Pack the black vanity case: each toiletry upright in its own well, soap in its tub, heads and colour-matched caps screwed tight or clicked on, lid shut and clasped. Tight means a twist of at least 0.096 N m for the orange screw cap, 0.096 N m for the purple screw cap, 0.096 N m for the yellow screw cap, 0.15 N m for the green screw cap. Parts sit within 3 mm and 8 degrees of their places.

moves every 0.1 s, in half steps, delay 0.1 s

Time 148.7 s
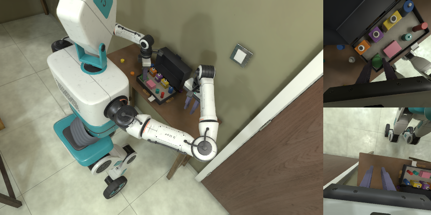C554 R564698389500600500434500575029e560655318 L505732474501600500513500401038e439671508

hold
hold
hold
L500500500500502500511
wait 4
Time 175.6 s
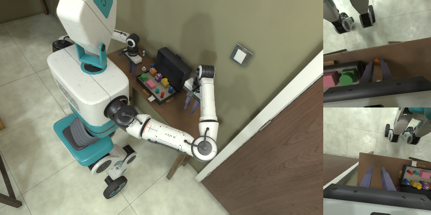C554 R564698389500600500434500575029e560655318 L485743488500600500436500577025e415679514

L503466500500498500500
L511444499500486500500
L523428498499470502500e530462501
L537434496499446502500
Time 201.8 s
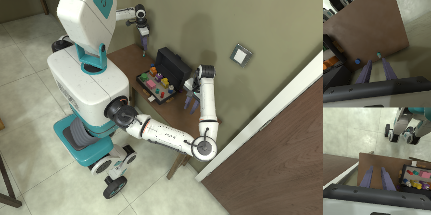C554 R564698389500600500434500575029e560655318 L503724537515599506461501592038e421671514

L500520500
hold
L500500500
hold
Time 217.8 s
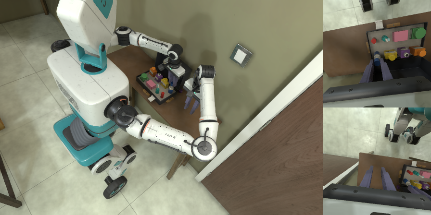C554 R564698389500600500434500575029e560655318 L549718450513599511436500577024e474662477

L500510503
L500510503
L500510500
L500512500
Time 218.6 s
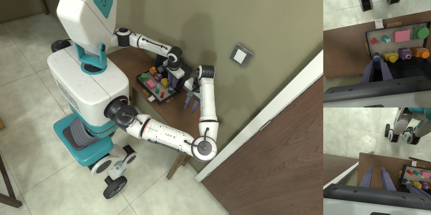C554 R564698389500600500434500575029e560655318 L549722451513599511436500577024e474665478

L500512500
L500512500
L500516500
L500520500
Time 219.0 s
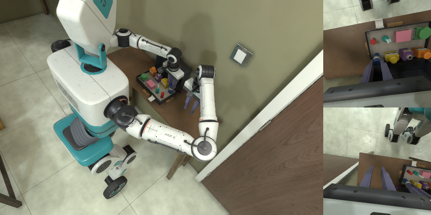C554 R564698389500600500434500575029e560655318 L549724450514598511436500577024e474666478

L500522500
hold
L499520502
L499514502
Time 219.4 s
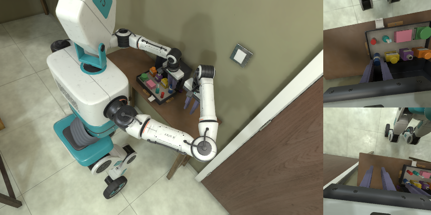C554 R564698389500600500434500575029e560655318 L549724450514598511436500577024e474666478

L499510502
L500506500
L500504500
hold
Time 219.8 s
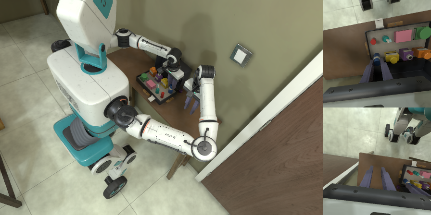C554 R564698389500600500434500575029e560655318 L549724450513598511436500577024e474666478

hold
L500500500
hold
hold
hold
L500500500500500500510
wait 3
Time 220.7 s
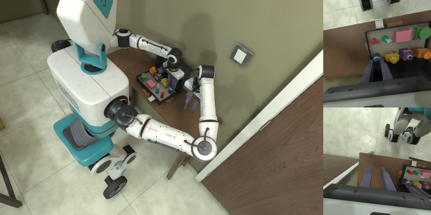C554 R564698389500600500434500575029e560655318 L549724450513599511436500577030e474666477

L500498500
L500488500
L500478500
L500472500
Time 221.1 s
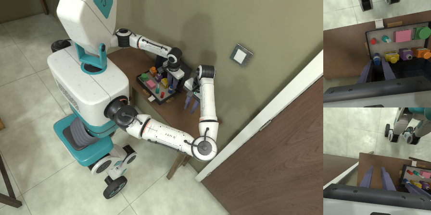C554 R564698389500600500434500575029e560655318 L549723451513599511436500577034e474665477

L500476500
L500488500
L500496500
hold
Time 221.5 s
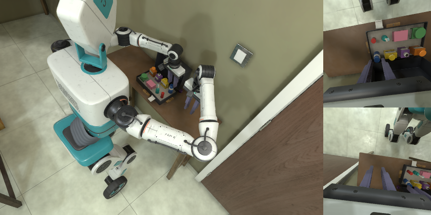C554 R564698389500600500434500575029e560655318 L549719451513599511436500577034e474663477

hold
hold
L500488500500500500527
L500470500
L500446500
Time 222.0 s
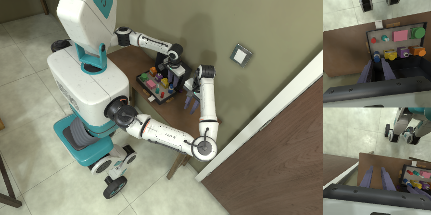C554 R564698389500600500434500575029e560655318 L549717451513599511436500577034e474663477

L499428502
L501414508
L504412521501500498500
L508428548504500495500
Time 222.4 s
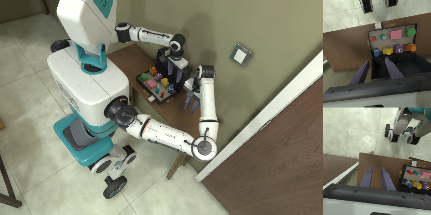C554 R564698389500600500434500575029e560655318 L549705451513599511436500577061e474655475

L512448574505500494500e483466515
L514468591506500492500
L514480597509500492500
L514486591509500492500
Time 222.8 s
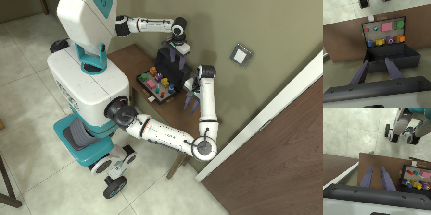C554 R564698389500600500434500575029e560655318 L551690466517598514436500577061e471648477

L513490580506498492500
L507496558
L505504535503500497500
L506518518
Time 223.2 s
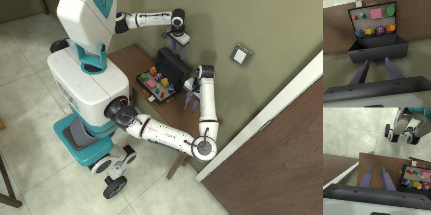C554 R564698389500600500434500575029e560655318 L554688483522596518436500577061e469647481

L505532509
L508534506
L506528505
L504516501
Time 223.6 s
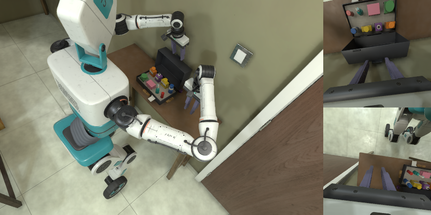C554 R564698389500600500434500575029e560655318 L555693486523596519436500577061e468650483

hold
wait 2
L500500500500500500480
hold
hold
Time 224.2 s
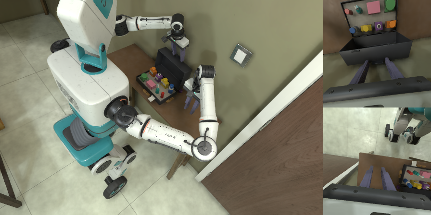C554 R564698389500600500434500575029e560655318 L555695486523596519436500577061e469652483

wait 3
L500500500500500500496
hold
hold
L486494489
L473486476e481490520
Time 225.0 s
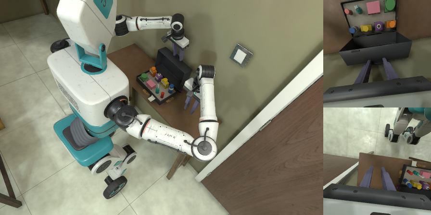C554 R564698389500600500434500575029e560655318 L555695486523596519436500577044e469652483

L456484462500502500500
L444484452500500500500
L436490446500500500500
L433498443500500500500
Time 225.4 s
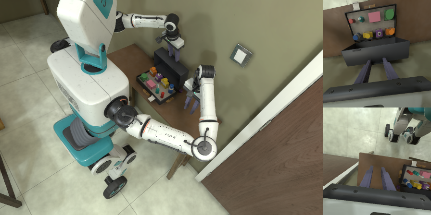C554 R564698389500600500434500575029e560655318 L547692479524595520436500577044e463650489

L431508442500500500500e474502525
L433518443500500500500e472486521
L434528444501500498500e475486518
L436538446501500498500e483502515
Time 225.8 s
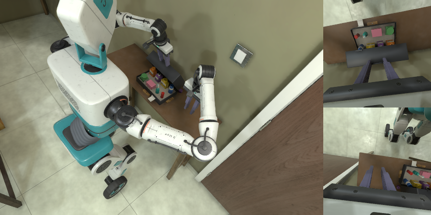C554 R564698389500600500434500575029e560655318 L532693467526594522436500577044e456650496

L441548449501500498500
L447554454501500498500
L453560459501500498500
L461562466501500498500
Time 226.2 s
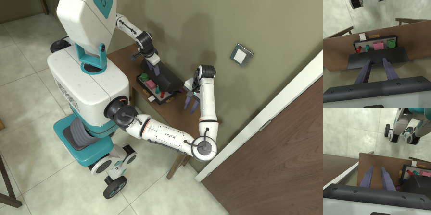C554 R564698389500600500434500575029e560655318 L519703456529593524436500577044e454652498

L470552476
L481540485500500500500
L488528490500500500500
L492520494
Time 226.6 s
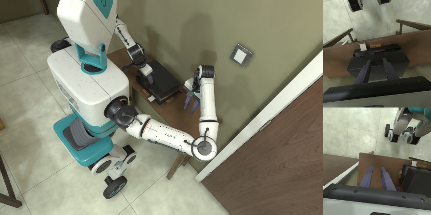C554 R564698389500600500434500575029e560655318 L512714450530592526436500577044e455657498

L494516495500500500500
L497510497
L498506499
L498504499
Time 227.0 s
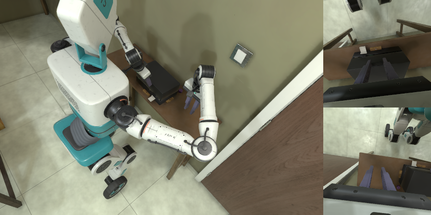C554 R564698389500600500434500575029e560655318 L510718449531591526436500577044e455659498

L498504499500500500500
L498504499
L498504499
L498504499
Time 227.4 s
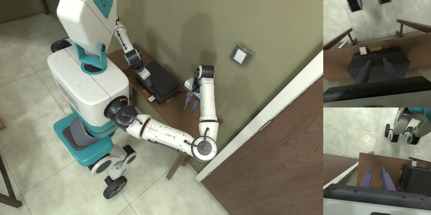C554 R564698389500600500434500575029e560655318 L510718449531591526436500577044e455660498

L498504499
L498504499
hold
hold
R501504514500500500510
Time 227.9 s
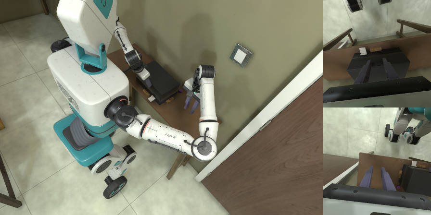C554 R564698389500600500434500575029e560655318 L510719449531591526436500577044e455660498

R504508534
R503514559
R504520581501502498500
R506522595
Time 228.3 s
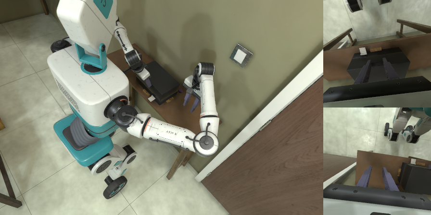C554 R564700396500600500434500575039e563654324 L510719449531591526436500577044e455660498

R505524602
R505524605503500497500
R506524603504502495500e506494588
R506524603e501496588
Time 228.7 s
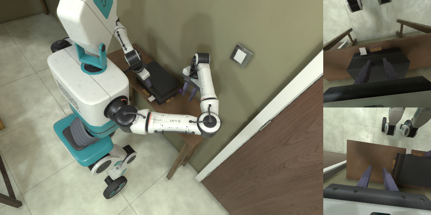C554 R565705418501600500435501576039e567653344 L510719449531591526436500577044e455660498

R506522603504502498500e495500591
R506524603e489504589
R508528602503500497500e483506591
R507536590504500495500
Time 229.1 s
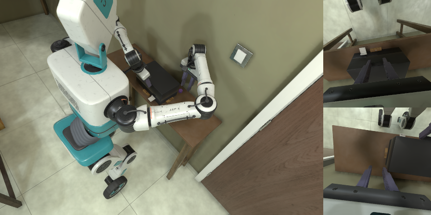C554 R567710441502600501436500577039e566652365 L510719449531591526436500577044e455660498

R504546575
R505556551
R504564529
R503568513
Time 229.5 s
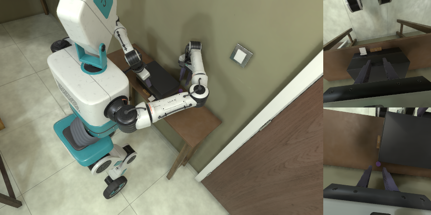C554 R567720457503600502436501577039e562657381 L510719449531591526436500577044e456660498

R502566504
R500554500
R500540500
R500520500
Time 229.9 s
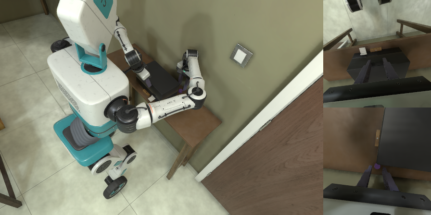C554 R568734459504600503436500577039e562663382 L510719449531591526436500577044e455660498

R500506500
hold
hold
hold
R500512500500502500500
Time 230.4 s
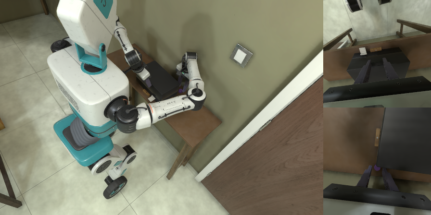C554 R568737459504600503436500577039e562665382 L510719449531591526436500577044e455660498

R502524501
R502530501
R500528500
R498518499
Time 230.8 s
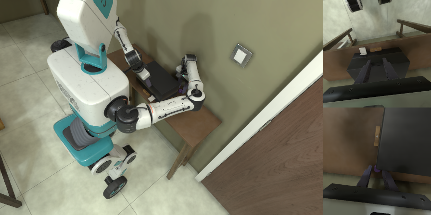C554 R568742459504600503436500577039e562667382 L510719449531591526436500577044e455660498

hold
R500500500
hold
hold
R500500500500500500460
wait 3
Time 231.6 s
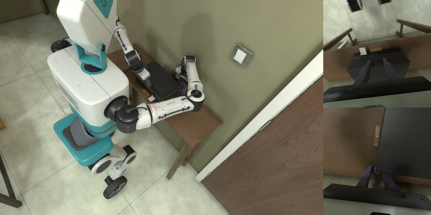C554 R568743459504600503436500577039e561668382 L510719449531591526436500577044e455660498

hold
hold
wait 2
R500484500
R500466500
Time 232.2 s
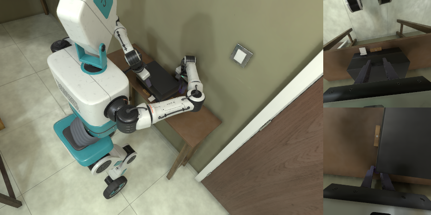C554 R568743459504600503436500577025e561668382 L510719449531591526436500577044e455660498

R500440500
R500420500
R500406497
R500404490
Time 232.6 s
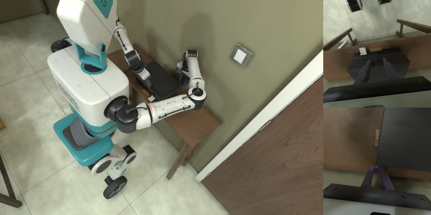C554 R568731459504600503436500577025e562662381 L510719449531591526436500577044e455660498

R500414469500494500500
R498432442500486500500
R497458421499480502500
R497480405499476502500e520490408
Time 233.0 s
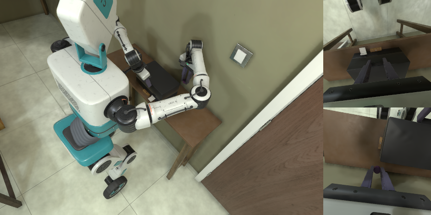C554 R568712452504600504433500574025e563654374 L510719449531591526436500577044e455660498

R496492397499474502500
R496496397499474502500
R497496402497476500500
R497496412497480500500
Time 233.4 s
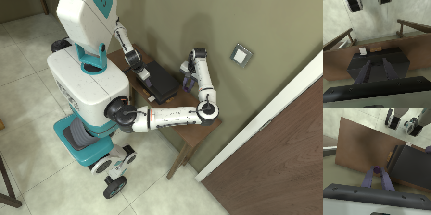C554 R567709430504600505420500560025e567653352 L510719449531591526436500577044e455660498

R497498433499486502500
R498500458
R499500479
R499500494497498500500
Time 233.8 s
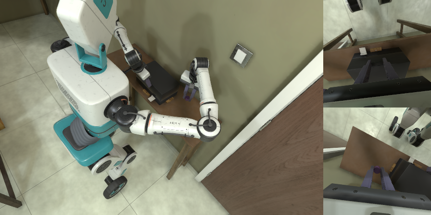C554 R567708416503600505414500551025e566655338 L510719449531591526436500577044e455660498

hold
hold
L503492503
L508478506499500502500
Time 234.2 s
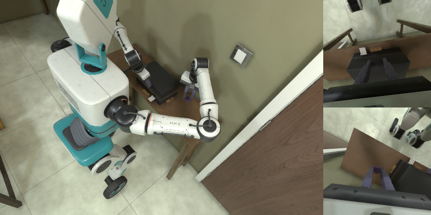C554 R567708414503600504414500551025e566655338 L510719449531591526436500577044e455660498

L514462511499500502500
L519454515499500502500
L523452519
L528452523499500502500e494474501
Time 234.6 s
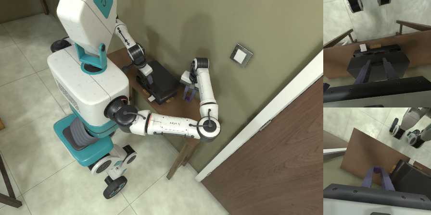C554 R567708415503600504414500551025e566655338 L512712451529593524436500577043e455657499

L531454525e497474497
L533458526499500502500e497478497
L534462528
L536464529498500499500
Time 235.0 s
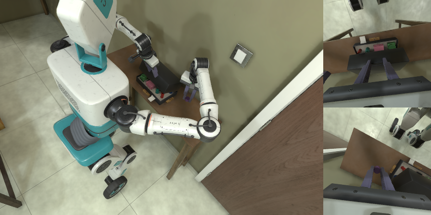C554 R567708414503600504414501551025e566655338 L519702456527594523436499577044e454652498

R500500500 L539468531497500500500
L540472533499500502500
L542476534
L542480534500500500500
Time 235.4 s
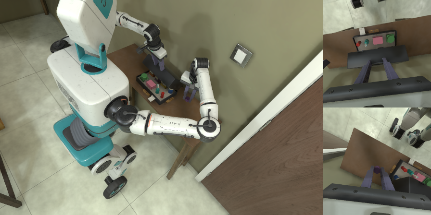C554 R567708414503600504414501551025e566655338 L527695463525594521436500577044e455649497

L543484535
L545488537500500500500
L545492537500500500500
L545498537500500500500
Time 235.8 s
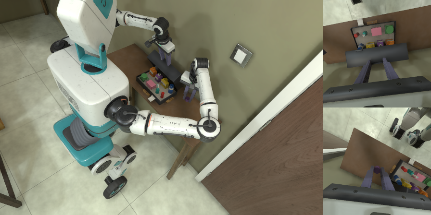C554 R567708414503600504414501551025e566655338 L536692471524595520436500577044e458648494

L545502537500500500500
L545506537500500500500
L543510535e519498480
L540512533500500500500
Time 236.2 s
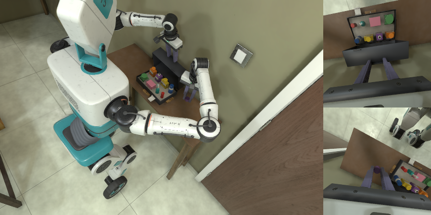C554 R567708414503600504414501551025e566655338 L545692478523595519436500577044e463649489

L531512525
L523510519
L516508513
L511506509
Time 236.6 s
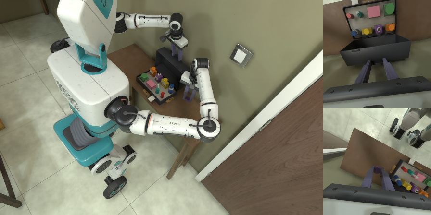C554 R567708414503600504414501551025e566655338 L553694485522596519436500577044e467649484

L508504506
L506502502
hold
hold
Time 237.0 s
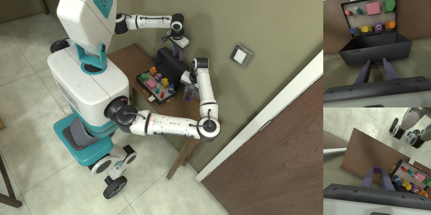C554 R567708415503600504414500551025e566655338 L555695486522596519436500577044e468649483

hold
hold
L500500500500500500516
hold
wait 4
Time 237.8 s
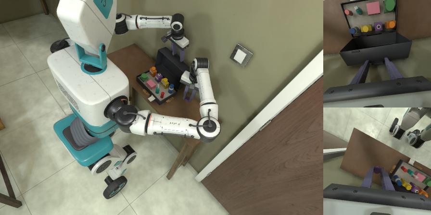C554 R567708414503600504414500551025e566655338 L555695486522596519436500577060e468649483

hold
hold
R491502514 L497484497
R480504530500498500500 L494468495
R467506553500492500500 L488458498
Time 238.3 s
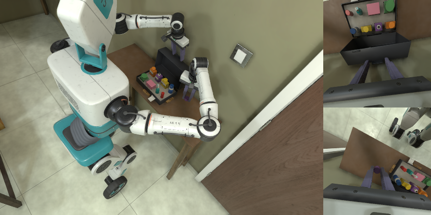C554 R566708416503600504414500551025e567655339 L555694486522596519436500577060e468649483

R456508573502490501500e503488569 L476458504
R448510584502488501500 L450476514499500502500
R444510588501484498500 L424498524496500505500
R444512591501482498500 L408512528495500506500e432510571
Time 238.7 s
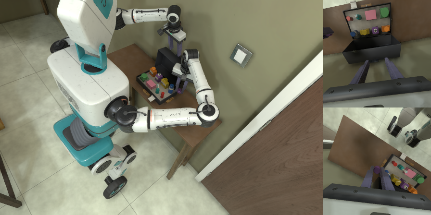C554 R555710432502600504410500543025e567653354 L547686487522596519436500577060e464645487

R444512591502482501500 L399516529494500508500e423510569
R444512591502482501500 L395516528492500509500
R444512591503482500500 L395516528491500511500
R445510590501482498500 L394516530491500511500e415500544
